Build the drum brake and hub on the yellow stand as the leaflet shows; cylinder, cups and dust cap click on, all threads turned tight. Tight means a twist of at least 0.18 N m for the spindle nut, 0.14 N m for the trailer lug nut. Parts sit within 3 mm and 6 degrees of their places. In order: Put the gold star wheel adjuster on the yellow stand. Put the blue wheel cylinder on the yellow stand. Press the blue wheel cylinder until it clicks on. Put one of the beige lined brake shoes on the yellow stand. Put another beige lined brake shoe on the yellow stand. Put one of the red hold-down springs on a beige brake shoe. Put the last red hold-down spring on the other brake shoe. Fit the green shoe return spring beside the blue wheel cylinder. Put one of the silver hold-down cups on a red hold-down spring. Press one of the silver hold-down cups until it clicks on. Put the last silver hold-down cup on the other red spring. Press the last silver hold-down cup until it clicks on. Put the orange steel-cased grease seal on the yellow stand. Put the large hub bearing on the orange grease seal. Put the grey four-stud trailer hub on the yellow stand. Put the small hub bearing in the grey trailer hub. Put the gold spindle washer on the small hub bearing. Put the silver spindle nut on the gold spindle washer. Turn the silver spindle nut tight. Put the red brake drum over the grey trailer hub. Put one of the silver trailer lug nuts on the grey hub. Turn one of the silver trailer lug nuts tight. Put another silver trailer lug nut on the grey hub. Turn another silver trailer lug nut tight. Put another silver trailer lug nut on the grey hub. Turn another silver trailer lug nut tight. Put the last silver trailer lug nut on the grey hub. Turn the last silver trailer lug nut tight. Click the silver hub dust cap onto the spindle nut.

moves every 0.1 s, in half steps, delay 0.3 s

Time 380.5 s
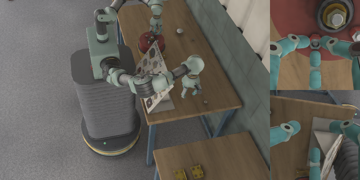C553 R573799472500600501401500517050t500467647i528516647m472517646e510746441 L538840648500600500427500432020t500518646i516491645m484491646e481776690

L497498501497358505500
L497498501499358506500
L497498501499358506500
L497498501499358506500m499500500
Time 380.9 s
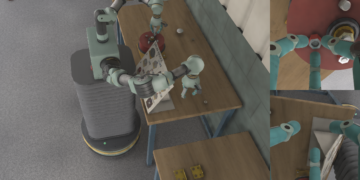C553 R573799472500600501401500517050t500467647i528516647m472517646e509746441 L538840648499600498501498400023t500520646i517490646m483490647e481780691

L498498499499356506500
L498498499500356509500
L497498501500356509500
L499498502502358510500
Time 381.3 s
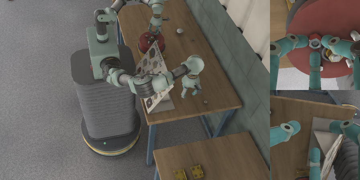C553 R573799472500600501401500517050t500467647i528516647m472517646e509746441 L538840648498600496568498427024t500520647i517490646m483490647e481782691

L499498502502358510500
L498498499501358512500
L498498499503358512500
L497498501503358512500
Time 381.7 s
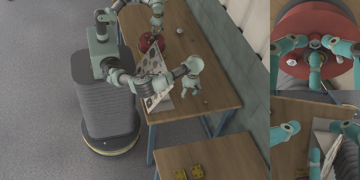C553 R573799472500600501401500517050t500467647i528516647m472517646e509746441 L538840648497600494600503503024t500520647i517490646m482490647e481786691

L497498501505358513500
L497498501505358513500
L497498501504358515500e505516498
L500498500504358515500
